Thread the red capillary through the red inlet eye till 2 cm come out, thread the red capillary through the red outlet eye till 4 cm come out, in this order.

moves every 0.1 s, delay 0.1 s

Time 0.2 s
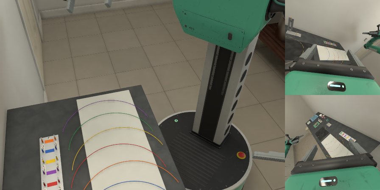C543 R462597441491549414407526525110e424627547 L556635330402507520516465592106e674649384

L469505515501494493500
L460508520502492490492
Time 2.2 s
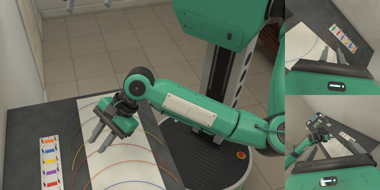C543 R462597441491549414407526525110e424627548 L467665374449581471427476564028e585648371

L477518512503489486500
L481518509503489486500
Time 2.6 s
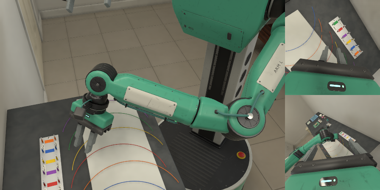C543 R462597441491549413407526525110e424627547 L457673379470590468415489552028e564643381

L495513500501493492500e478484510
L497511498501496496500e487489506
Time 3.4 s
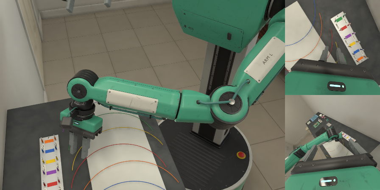C543 R462597441491549413407526525110e424627547 L454681379485594468409500542028e554638386

L502499500
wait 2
L503498500
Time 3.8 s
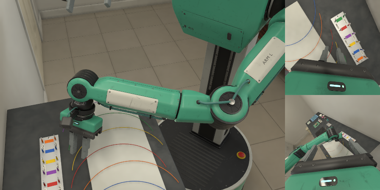C543 R462597441491549413407526525110e424627547 L454681379485594468409500542028e554638386

hold
hold
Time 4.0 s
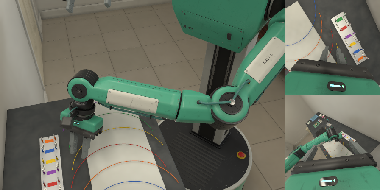C543 R462597441491549413407526525110e424627547 L454680379485594468409500542028e554638386

hold
L502508501500502500485
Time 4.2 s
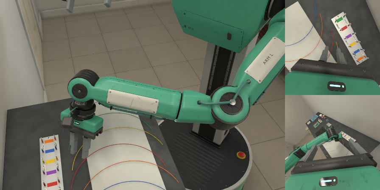C543 R462597441491549413407526525110e424627547 L454680379485594468409500542028e554638386

L503518501500504500500
L502524498500504500500
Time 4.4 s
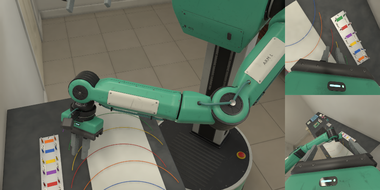C543 R462597441491549413407526525110e424627547 L454683379485594468410500543013e555639386

L501524496500504500500
L500517497
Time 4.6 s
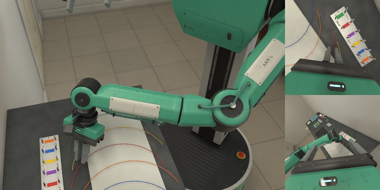C543 R462597441491549413407526525110e424627547 L454687379484594469411500545013e556641386

L500509498
hold
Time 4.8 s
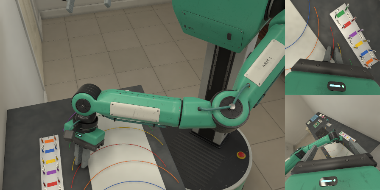C543 R462597441491549413407526525110e424627547 L454692378484594469412500547013e556642387

L501501500500500500487
hold
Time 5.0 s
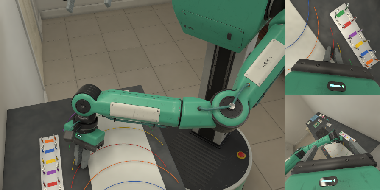C543 R462597441491549413407526525110e424627547 L454692378484594469412500547013e556643387

hold
hold
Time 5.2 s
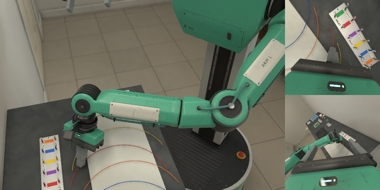C543 R462597441491549413407526525110e424627547 L454692378484594469412500547000e556642387

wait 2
L503495499
L503489499
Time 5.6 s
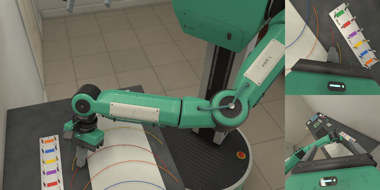C543 R462597441491549413407526525110e424627547 L454692378484594469412500547000e556642387

L501484500
L501483501
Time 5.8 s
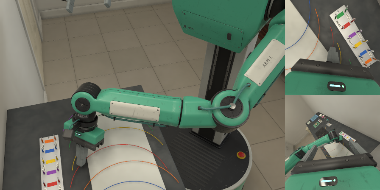C543 R462597441491549413407526525110e424627547 L454690378484594469412500547000e556642386

L501486501
L501492500
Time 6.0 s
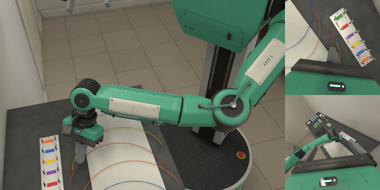C543 R462597441491549413407526525110e424627547 L454686378484594469412500547000e556640386

hold
hold
